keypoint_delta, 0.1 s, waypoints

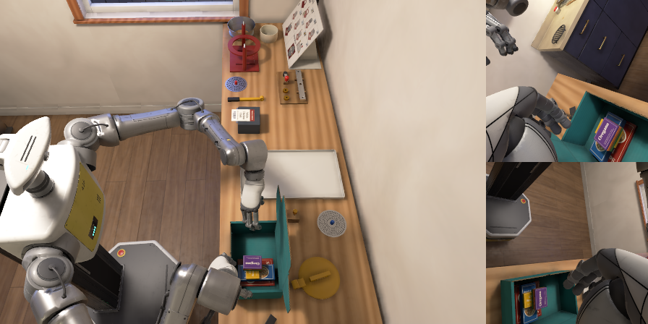R -18 947 234, 50 87 1, -58 33 75, 81, tips 11 3 134, 25 100 136, 6 101 135, -11 99 131. L 46 1064 494, 30 95 -10, 32 0 95, 78, tips 11 -3 134, 25 -97 135, 6 -98 135, -11 -98 131. Base. Camera 2194, 0 83 55, 100 0 0

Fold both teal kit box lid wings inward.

R540530500496502505504498495t500504500i500497500m500498500r500498500 L513469534502495499486509525t500495500i500501500m500500500 B500499500
